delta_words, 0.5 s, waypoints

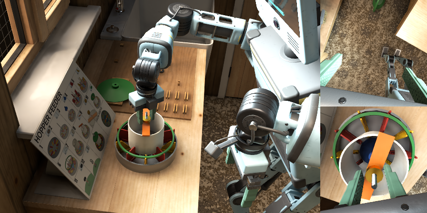R -17 917 957, 0 100 -1, 85 1 53, 37. L 201 684 521, 0 100 0, -15 0 99, 110. Base. Camera 1082, 2 67 74, 100 -4 0

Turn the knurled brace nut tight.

R right 0 ccw 54 close 37 L right 0 B500500500
